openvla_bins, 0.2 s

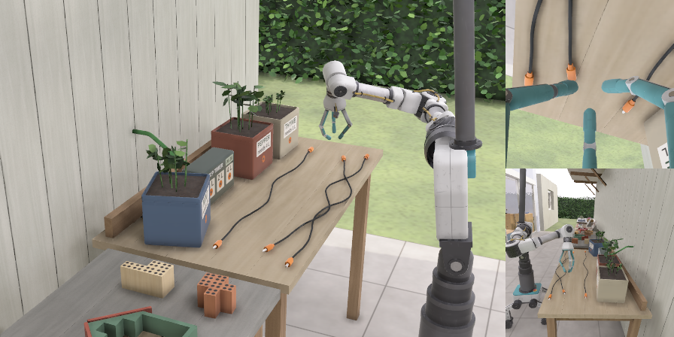R 317 -131 2654, 8 71 70, -86 -31 41, 32, tips 0 -22 199, 19 11 200, -19 11 200. Base. Camera 1871, 1 -92 -39

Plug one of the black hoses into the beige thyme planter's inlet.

118 130 144 128 128 128 46 128 128 128 128 128 128 128 128 128 128 128 128
